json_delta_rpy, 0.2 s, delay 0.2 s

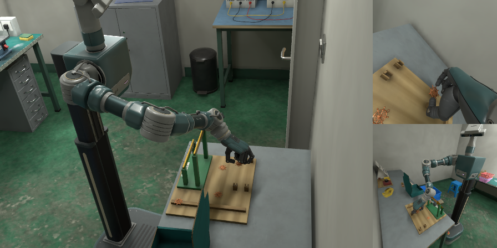R 572 55 873, 5 -21 -98, 98 18 1, 18, tips 17 23 107, 17 70 108, 6 44 65, -10 41 58, -21 41 52. Base. Camera 956 -1072 1938, -38 72 -58, 91 40 -10

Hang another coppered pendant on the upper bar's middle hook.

{"arm": {"position": {"x": -18.1, "y": 8.3, "z": 37.5}, "rotation": {"roll": -1.1, "pitch": -1.8, "yaw": 12.9}, "grip": 0.04, "thumb": {"thumb_x": -0.8, "thumb_y": -1.0, "thumb_z": -0.1}, "index": {"index_x": -0.6, "index_y": 1.1, "index_z": 0.2}, "ring": {"ring_x": -0.9, "ring_y": 1.1, "ring_z": -0.9}}}
